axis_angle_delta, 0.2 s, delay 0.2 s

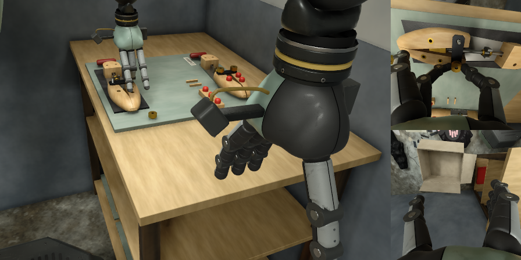R 376 -571 220, 0 0 -100, 0 100 0, 126, tips 0 -75 145, 23 74 147, 0 74 147, -23 74 147. L 406 142 69, 1 2 -100, -1 100 2, 15, tips 0 18 144, 23 -90 139, 0 -14 145, -23 -92 138. Base. Camera 181 -767 467, 38 76 -53, 91 -41 6

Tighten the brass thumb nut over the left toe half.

right position: 0.0 0.0 0.0
left position: 0.0 0.1 0.1; rotation: 0.00 0.01 -1.00 43.9; gripper: 0.0; thumb: 0.0 -2.9 -1.5; index: 0.0 0.8 0.5; middle: 0.0 4.0 -2.7; ring: 0.0 0.3 0.2
base: 0.0 0.0 0.0
